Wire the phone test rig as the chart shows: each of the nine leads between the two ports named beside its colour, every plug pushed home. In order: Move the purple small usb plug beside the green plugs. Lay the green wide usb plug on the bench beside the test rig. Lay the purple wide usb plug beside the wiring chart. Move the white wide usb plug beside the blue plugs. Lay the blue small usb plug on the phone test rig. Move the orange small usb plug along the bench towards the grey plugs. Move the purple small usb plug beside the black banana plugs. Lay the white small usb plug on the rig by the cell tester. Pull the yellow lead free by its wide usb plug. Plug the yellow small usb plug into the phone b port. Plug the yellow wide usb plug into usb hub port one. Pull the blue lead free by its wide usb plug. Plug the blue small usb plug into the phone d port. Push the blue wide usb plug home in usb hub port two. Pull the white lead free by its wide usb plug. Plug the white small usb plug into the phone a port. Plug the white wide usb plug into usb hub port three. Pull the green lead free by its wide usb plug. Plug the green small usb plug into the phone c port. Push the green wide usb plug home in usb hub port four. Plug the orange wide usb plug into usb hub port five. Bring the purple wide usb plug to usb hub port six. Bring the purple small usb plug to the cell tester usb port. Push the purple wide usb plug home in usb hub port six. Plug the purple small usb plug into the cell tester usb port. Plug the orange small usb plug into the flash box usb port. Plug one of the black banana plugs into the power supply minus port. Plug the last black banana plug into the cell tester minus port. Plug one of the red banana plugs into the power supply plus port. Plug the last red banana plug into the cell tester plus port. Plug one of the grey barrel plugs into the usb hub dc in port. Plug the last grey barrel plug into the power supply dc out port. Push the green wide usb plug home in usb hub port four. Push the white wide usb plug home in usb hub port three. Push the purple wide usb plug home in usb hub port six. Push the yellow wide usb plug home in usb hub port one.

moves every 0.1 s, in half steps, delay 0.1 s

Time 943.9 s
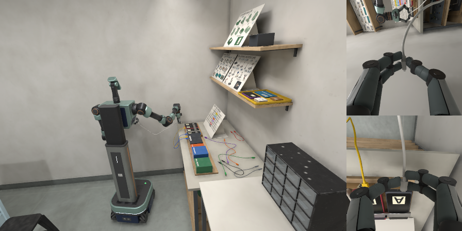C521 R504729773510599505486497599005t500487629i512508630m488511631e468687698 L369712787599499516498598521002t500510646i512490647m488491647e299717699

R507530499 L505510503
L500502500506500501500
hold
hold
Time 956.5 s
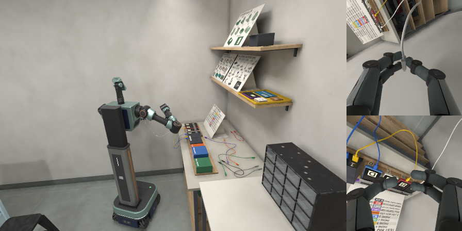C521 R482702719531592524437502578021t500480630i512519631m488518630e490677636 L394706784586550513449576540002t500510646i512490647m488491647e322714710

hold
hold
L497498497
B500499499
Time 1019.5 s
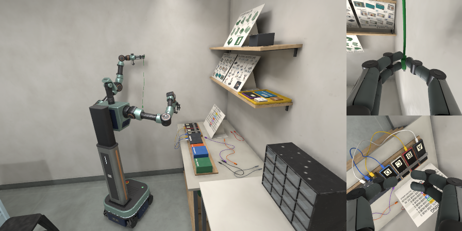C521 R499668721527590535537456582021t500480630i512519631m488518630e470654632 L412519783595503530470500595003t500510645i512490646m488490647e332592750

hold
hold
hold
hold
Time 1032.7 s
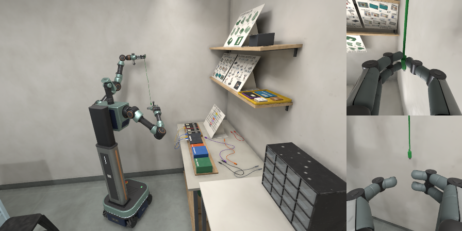C521 R424662760468514594594500533024t500479630i512520631m488520630e452689635 L416519780596503527473500596003t500510645i512490646m488490647e331589746

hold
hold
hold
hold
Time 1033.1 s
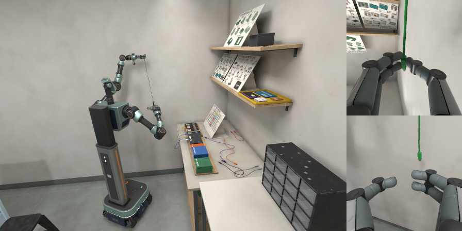C521 R424662760468514594594500533024t500479630i512520631m488520630e452689635 L416519780596503527473500596003t500510645i512490646m488490647e331589746

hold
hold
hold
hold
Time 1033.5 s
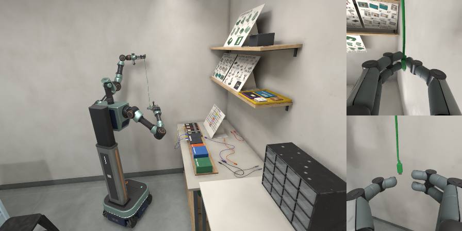C521 R424662760468514594594500533024t500479630i512520631m488520630e452689635 L416519780596503527473500596003t500510645i512490646m488490647e331589746

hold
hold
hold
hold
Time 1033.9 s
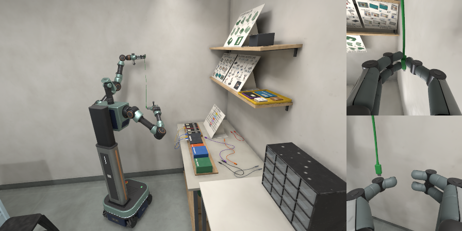C521 R424662760468514594594500533024t500479630i512520631m488520630e452689635 L416519780596503527473500596003t500510645i512490646m488490647e331589746

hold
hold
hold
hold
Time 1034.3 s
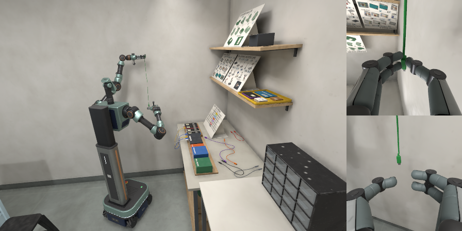C521 R424662760468514594594500533024t500479630i512520631m488520630e452689635 L416519780596503527473500596003t500510645i512490646m488490647e331589746

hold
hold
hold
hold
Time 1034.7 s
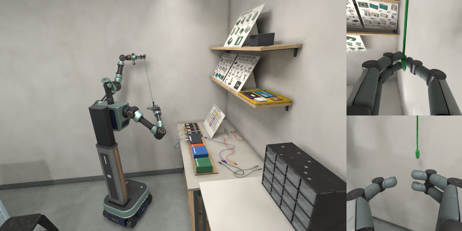C521 R424662760468514594594500533024t500479630i512520631m488520630e452689635 L416519780596503527473500596003t500510645i512490646m488490647e331589746

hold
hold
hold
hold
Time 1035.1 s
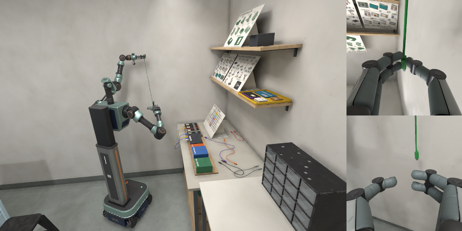C521 R424662760468514594594500533024t500479630i512520631m488520630e452689635 L416519780596503527473500596003t500510645i512490646m488490647e331589746

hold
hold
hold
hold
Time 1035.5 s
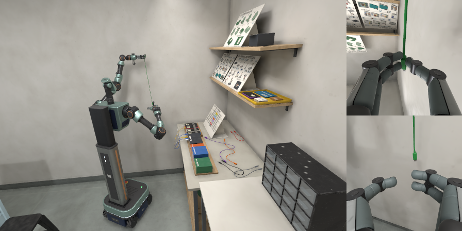C521 R424662760468514594594500533024t500479630i512520631m488520630e452689635 L416519780596503527473500596003t500510645i512490646m488490647e331589746

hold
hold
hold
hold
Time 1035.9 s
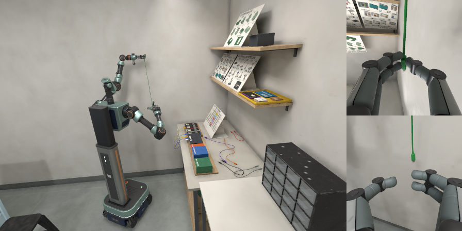C521 R424662760468514594594500533024t500479630i512520631m488520630e452689635 L416519780596503527473500596003t500510645i512490646m488490647e331589746

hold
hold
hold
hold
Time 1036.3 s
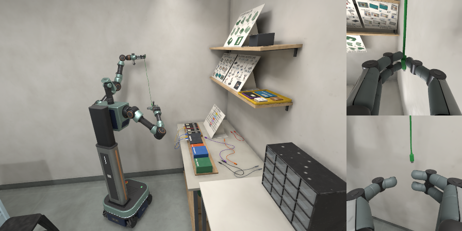C521 R424662760468514594594500533024t500479630i512520631m488520630e452689635 L416519780596503527473500596003t500510645i512490646m488490647e331589746

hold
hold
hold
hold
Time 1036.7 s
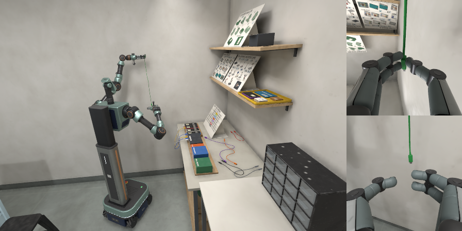C521 R424662760468514594594500533024t500479630i512520631m488520630e452689635 L416519780596503527473500596003t500510645i512490646m488490647e331589746

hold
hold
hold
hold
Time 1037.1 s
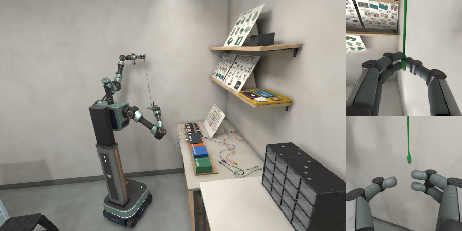C521 R424662760468514594594500533024t500479630i512520631m488520630e452689635 L416519780596503527473500596003t500510645i512490646m488490647e331589746

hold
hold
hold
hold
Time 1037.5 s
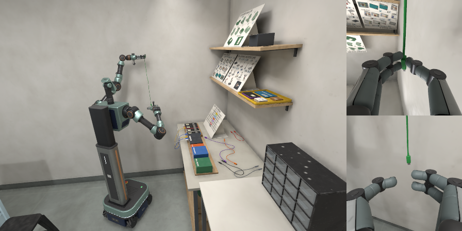C521 R424662760468514594594500533024t500479630i512520631m488520630e452689635 L416519780596503527473500596003t500510645i512490646m488490647e331589746

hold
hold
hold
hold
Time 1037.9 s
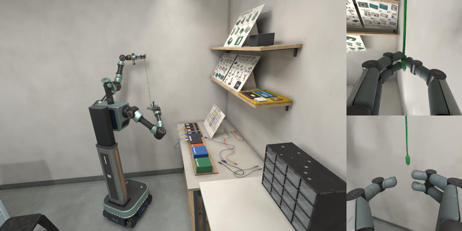C521 R424662760468514594594500533024t500479630i512520631m488520630e452689635 L416519780596503527473500596003t500510645i512490646m488490647e331589746

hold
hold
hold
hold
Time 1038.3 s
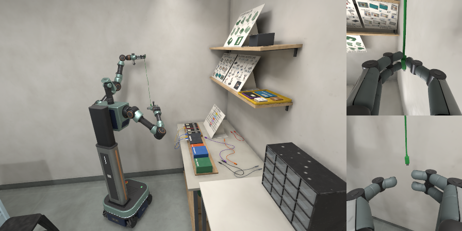C521 R424662760468514594594500533024t500479630i512520631m488520630e452689635 L416519780596503527473500596003t500510645i512490646m488490647e331589746

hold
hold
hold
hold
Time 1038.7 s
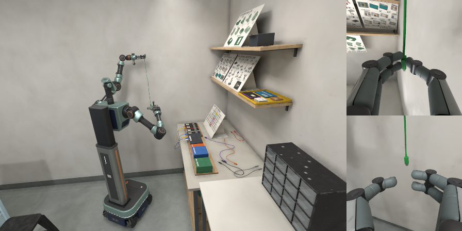C521 R424662760468514594594500533024t500479630i512520631m488520630e452689635 L416519780596503527473500596003t500510645i512490646m488490647e331589746

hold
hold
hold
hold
